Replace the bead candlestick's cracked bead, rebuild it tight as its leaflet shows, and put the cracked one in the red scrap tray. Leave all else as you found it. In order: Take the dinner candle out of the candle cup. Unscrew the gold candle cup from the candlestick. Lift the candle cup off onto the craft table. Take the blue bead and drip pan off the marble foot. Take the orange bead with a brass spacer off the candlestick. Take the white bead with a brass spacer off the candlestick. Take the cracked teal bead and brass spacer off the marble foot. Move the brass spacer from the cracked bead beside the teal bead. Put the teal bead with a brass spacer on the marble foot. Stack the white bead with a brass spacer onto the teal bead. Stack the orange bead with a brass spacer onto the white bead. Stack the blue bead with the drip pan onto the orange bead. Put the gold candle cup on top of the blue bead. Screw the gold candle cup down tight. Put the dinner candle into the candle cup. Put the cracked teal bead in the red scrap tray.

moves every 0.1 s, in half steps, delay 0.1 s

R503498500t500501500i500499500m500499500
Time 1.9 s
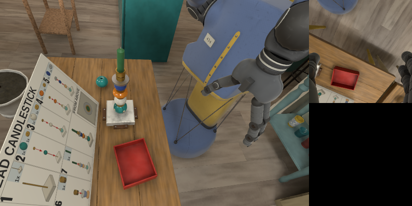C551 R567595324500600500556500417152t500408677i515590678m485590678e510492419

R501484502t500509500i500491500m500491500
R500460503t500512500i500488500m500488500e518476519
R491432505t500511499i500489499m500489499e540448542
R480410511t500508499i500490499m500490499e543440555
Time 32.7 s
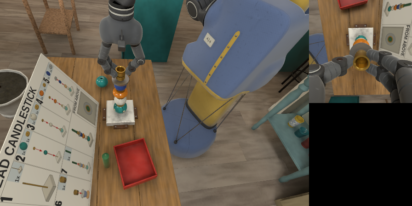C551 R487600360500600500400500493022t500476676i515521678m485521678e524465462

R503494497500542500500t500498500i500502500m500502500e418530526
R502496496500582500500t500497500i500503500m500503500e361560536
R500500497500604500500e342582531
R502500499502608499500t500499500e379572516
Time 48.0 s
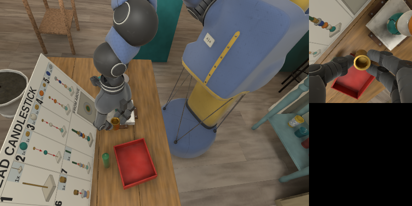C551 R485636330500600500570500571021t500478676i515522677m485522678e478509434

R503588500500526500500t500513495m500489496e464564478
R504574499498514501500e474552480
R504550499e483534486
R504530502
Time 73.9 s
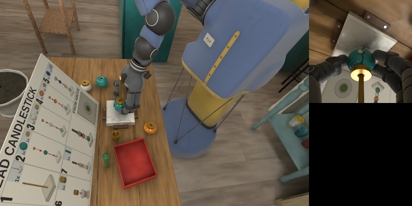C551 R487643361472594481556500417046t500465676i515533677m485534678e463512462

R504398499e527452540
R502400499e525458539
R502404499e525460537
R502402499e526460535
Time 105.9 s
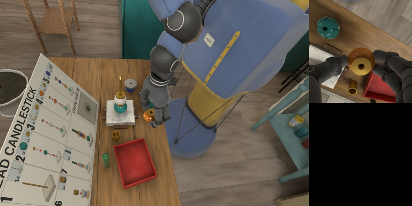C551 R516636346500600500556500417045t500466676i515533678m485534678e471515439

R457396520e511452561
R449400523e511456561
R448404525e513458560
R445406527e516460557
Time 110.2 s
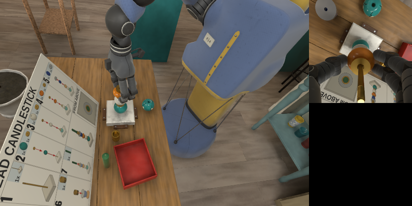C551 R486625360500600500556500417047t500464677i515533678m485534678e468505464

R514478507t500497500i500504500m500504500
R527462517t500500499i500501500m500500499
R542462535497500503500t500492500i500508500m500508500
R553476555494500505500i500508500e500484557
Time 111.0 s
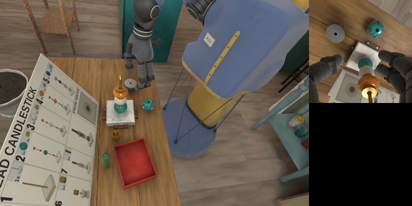C551 R499626380494600493556497417067t500454677i515544678m485544678e466502483

R485578577492500506500e458550563
R476574569492498506500e460552561
R479560553494498505500e467546548
R486544537e475536533
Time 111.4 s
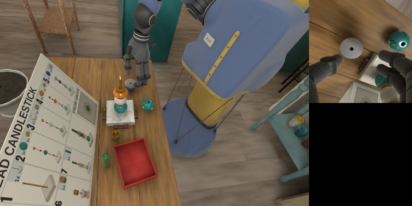C551 R495640393491599487557495418067t500454677i515544678m485544678e460510492

R496524517498500501500e487520516
Re494510508
hold
hold
hold
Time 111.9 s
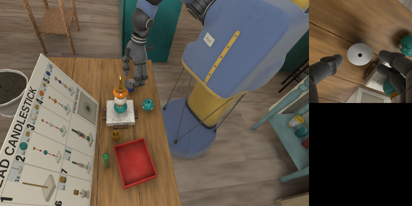C551 R494644396490599486557494418067t500454677i515544678m485544678e457514496

hold
R501516502
R500538503
R500556503
R500558500t500504500i500496500m500496500e480536475
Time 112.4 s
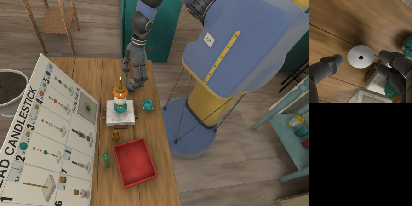C551 R493650397491599486557494418067t500454677i515544678m485544678e454519493

R503546500t500512500i500488500m500488500e484528480
R504526499t500512500m500488500
R504510499t500502500i500499500m500498500
R503502500t500506499i500495499m500495499
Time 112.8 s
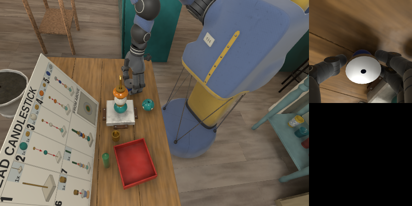C551 R493658397491599486557494418047t500465677i515534678m485534678e452522490

Rt500502500i500499500m500498500
Rt500505499i500496499m500495499
Rt500508498i500494499m500494499
Rt500511497i500491498m500491498
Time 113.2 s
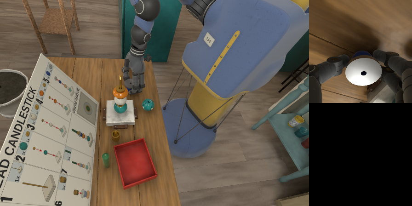C551 R493659397490599486557494418042t500468676i515533678m485532678e452522490

Rt500509498
Rt500509498i500493499m500491498
Rt500505499i500496500m500494499
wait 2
R502474499t500506499i500495499
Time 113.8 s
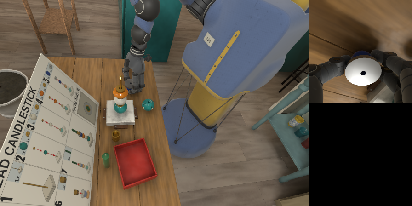C551 R493659397491599486557494418035t500472676i515529677m485529678e452522490

R502448496
R502416490t500507498m500493499e528456531
R500396484t500508498e536446535
R497386474t500509497i500494498m500493498e540444530
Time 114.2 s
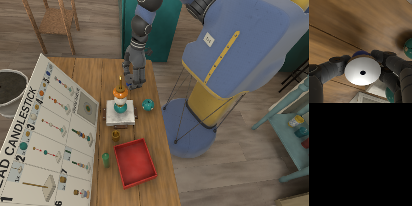C551 R493647396490599486557494418034t500472676i515528677m485528678e455517493

R495390465t500510497m500492498e536450519
R492394455i500493499m500491498e535454505
R489396449t500511497i500492499e533458493
R490400444e531460485
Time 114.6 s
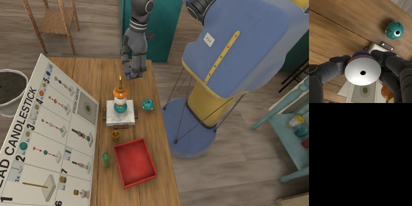C551 R491625388491599486557494418034t500472676i515528678m485528678e463506497

R491404438e532462476
R489406436e533464471
R490410434e533466465
R486426426
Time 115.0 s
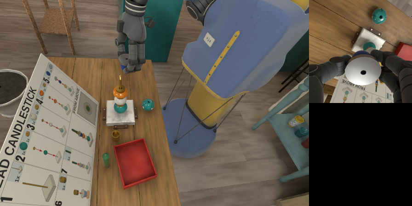C551 R488603374491599486557494418034t500472676i515528678m485528678e473495491

R485450422
R489482439
R495504463
R499508486
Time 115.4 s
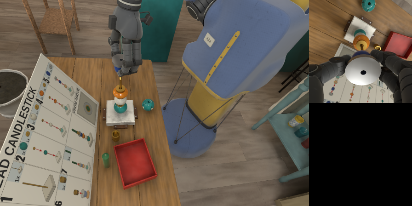C551 R486597362491599487557494418034t500472676i515528678m485528678e476493482

hold
hold
hold
hold
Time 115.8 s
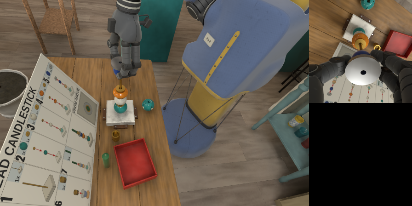C551 R486598361491599486557494418034t500472676i515528678m485528678e475494480

R506500498
R506502498
R506504498
R504506499
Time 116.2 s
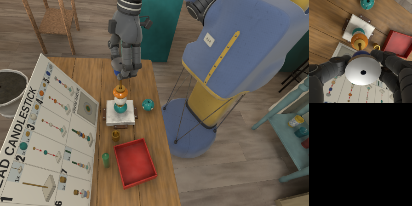C551 R486599360490599486557494418034t500472676i515528678m485528678e475494479

R503506500
R503506500
R503506500
R504506499e499502498
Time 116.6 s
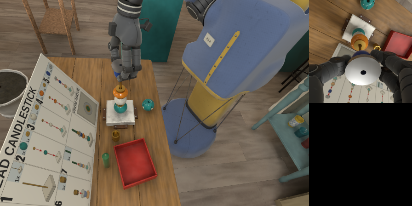C551 R486601360490599486557494418034t500472676i515528678m485528678e474495479

hold
R504498499
hold
hold
R503516500
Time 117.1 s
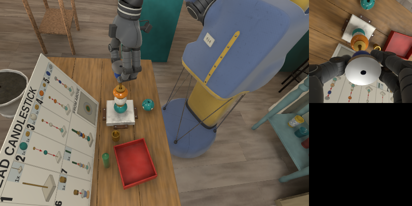C551 R486602360490599486557494418034t500472676i515528678m485528678e474494479

R503532500
R502538499
R503530497
R504528499
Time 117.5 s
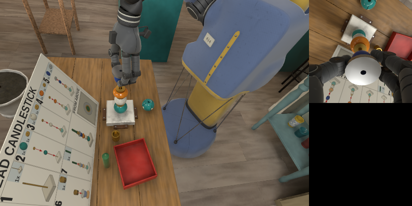C551 R486608360491599486557494418034t500472676i515528678m485528678e471498477

R503528500e489514493
R503526500e492512494
R504522499e491512495
hold
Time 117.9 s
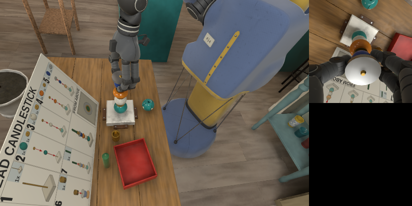C551 R486615360490599486557494418034t500472676i515528678m485528678e470500475

R503502500
hold
hold
Rt500509498i500493498m500492498
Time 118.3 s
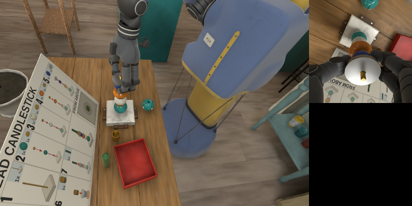C551 R486616360491599486557494418034t500472676i515528678m485528678e469500475

Rt500504499i500497499m500497499
Rt500499500i500501500m500501500
Rt500498500i500502500m500502500
Rt500497500i500503500m500503500
Rt500496500i500504500m500504500
Rt500490500i500510500m500510500
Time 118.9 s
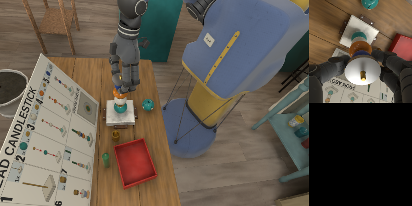C551 R486616360491599486557494418040t500469677i515530678m485531678e469500475

Rt500486500i500514500m500513500
Ri500511500
R502494499
R502476499
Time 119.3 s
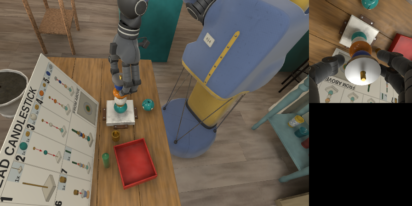C551 R486616360491599486557494418064t500456677i515542678m485542678e469500475

R503456500500498500500
R504442499500486500500
R504440499503472500500t500504500i500496500m500495500e520476518
R502440499504464499500t500512500i500488500m500488500e521474516
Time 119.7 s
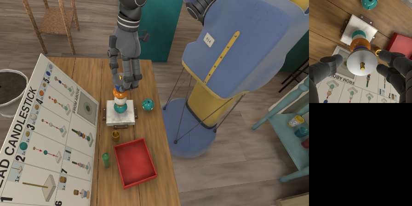C551 R486607360492599486562494422067t500454676i515544678m485544678e473496479

R502442496504464499500t500512500i500488500m500488500e520478512
R501454489504466499500t500507500i500493500m500494500e516484500
R501470479504466499500t500504499i500497499m500496499e513488484
R501498466503466500500t500503500i500496500m500496500e505498468
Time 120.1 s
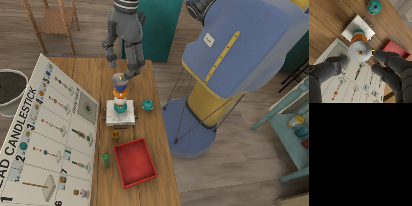C551 R486597359496599487580495440045t500466677i515533678m485533678e477492479

R501522460503464500500i500498499m500497499e499508457
R500540462503462500500t500507499i500495499m500495499e495516453
R502544467503462500500t500501500i500499500m500499500
R502546470503462500500t500505499i500496500m500496500
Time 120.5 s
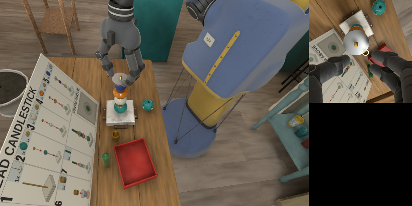C551 R486602352500599489593496464035t500471676i515529677m485528677e477494469

R503546472503462500500t500498501i500500501m500501501
R503546472504462502500
R503548472504462502500e502514452
R503546472503462503500t500499500e503512453
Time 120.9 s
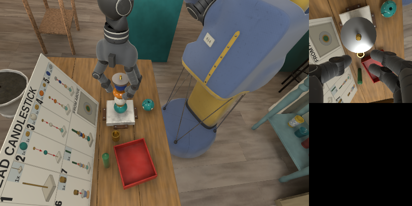C551 R486612346502600493600497491036t500470677i515529678m485528678e477497459

R503548475503462503500e503514453
R501546473503462503500e505516452
R501548473501462502500e506518451
R503546472503462503500
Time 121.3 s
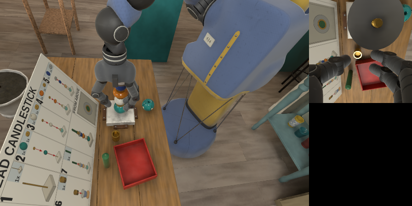C551 R486623340502600496598498518037t500470677i515529678m485529678e479499449

R503546472503462503500
R503548472503464503500
R501550473501462504500
R503548475501462504500
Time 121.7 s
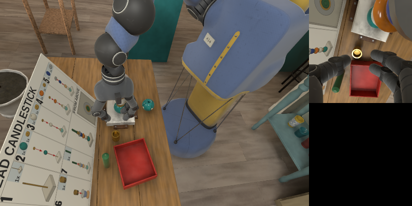C551 R486633334502600499590499544037t500470677i515529678m485529678e481503438

R502546477501464504500
R503548485500478503500e502522462
R502546490498490501500e496524473
R502526496e491518486
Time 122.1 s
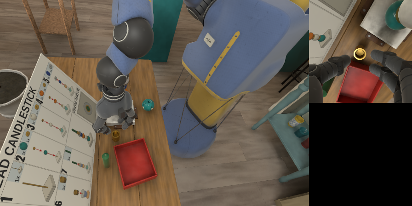C551 R486644330500600500578500562037t500470677i515529678m485529678e483506431

R502508499
hold
hold
R503520500
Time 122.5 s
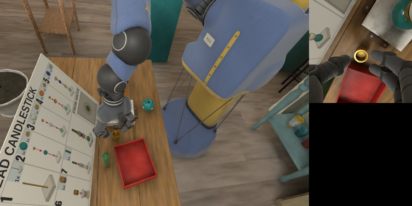C551 R486646330500600499578500562037t500470677i515529678m485529678e482507430

R503542500t500504500i500496500m500496500
R503546500t500504499i500497499m500497499
R502530499t500503500i500497500m500497500
R503514500t500504499i500497499m500496499
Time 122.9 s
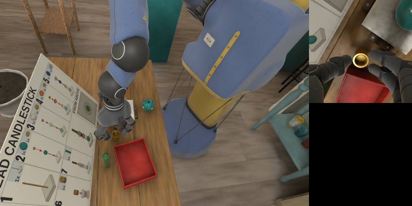C551 R486654330500600500578500562031t500473676i515526678m485526678e479512428

Rt500509497i500493498m500493498
Rt500502500i500498500m500498500
Rt500497501i500498501m500501501
Rt500502500i500499500m500498500
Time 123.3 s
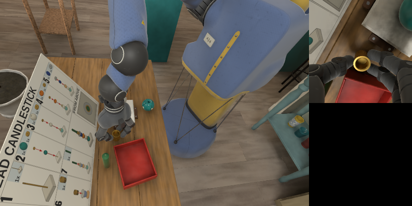C551 R486655330500600499578500562025t500476676i515523677m485524678e479512428

Rt500509497i500495498m500493498
Ri500495498
hold
Rt500508498i500494499m500492498
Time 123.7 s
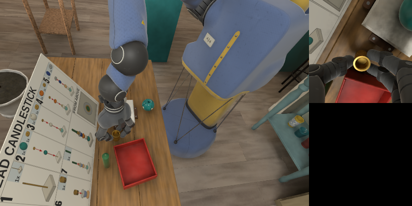C551 R486655330500600499578500562023t500477675i515522677m485523678e479512428

hold
Rt500509497i500493498
Rt500510497i500493498m500491498
R503494500i500492497m500491497
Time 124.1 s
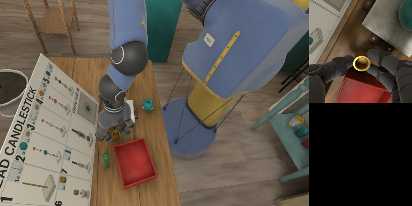C551 R486655330500600499578500562022t500477676i515521677m485522678e479512428

R503474500t500511497
R502454499500498500500m500490497
R502440499500486500500t500512496i500491498e525466508
R503440500501472502500t500513495i500491497m500489496
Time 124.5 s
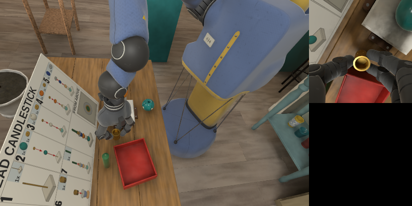C551 R486649330500600499577500563022t500477676i515521677m485522678e482508430

R503438500501464502500i500490497
R503440497500462500500
R502440499500460500500
R502440499500460500500e520476512
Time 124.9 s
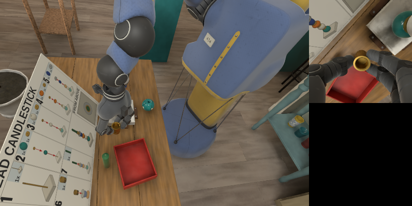C551 R486639330500600500561500579021t500478676i515521678m485522678e487501432

R503438500500462500500e509484514
R502440499500462500500e513482513
R502440499500462500500e525472508
R504440499501460502500
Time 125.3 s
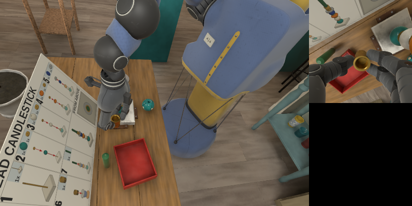C551 R485625330500600499533501594021t500478676i515521678m485522678e492493437

R504438499501460502500
R503440500500462500500
R502440506500462500500
R502442512500460500500e509484521
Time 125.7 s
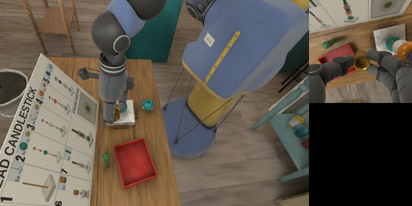C551 R486613330500600499506501600021t500478676i515521678m485522678e500486440

R504444520500460500500e505486525
R503452529502462499500e510480531
R505456537500462500500e502482537
R507462543500462500500e491488543
